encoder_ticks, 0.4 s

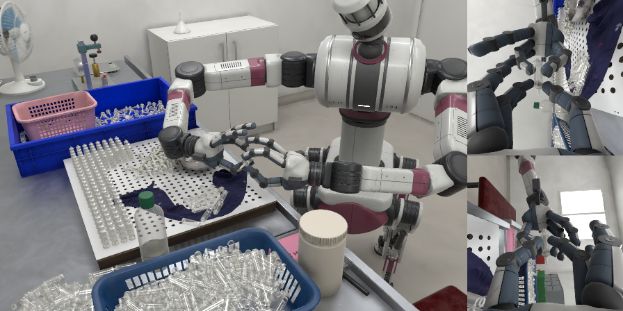R joints 124 72 78 90 9 -62 -109, 684 -260 146, 19 98 3, -3 -3 100, 6, tips 0 -13 145, 23 78 145, 0 11 146, -23 78 145. L joints 97 5 118 76 -60 -27 -65, 714 -245 135, 11 -99 3, 4 -3 -100, 12, tips 0 4 141, 23 -62 147, 0 -26 148, -23 -40 147. Torso joints 17. Camera 1611 30 676, -83 -29 -48, -31 95 -4
3463,2862,2940,3071,2151,1342,810,6,0,-13,145,23,78,145,0,11,146,-23,78,145,3153,2100,3389,2912,1366,1743,1308,12,0,4,141,23,-62,147,0,-26,148,-23,-40,147,17

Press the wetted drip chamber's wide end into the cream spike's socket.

3462,2857,2940,3062,2152,1339,811,0,0,-3,140,23,77,145,0,-4,139,-23,78,145,3153,2101,3388,2912,1366,1743,1308,0,0,1,140,23,-62,147,0,-20,147,-23,-41,147,17
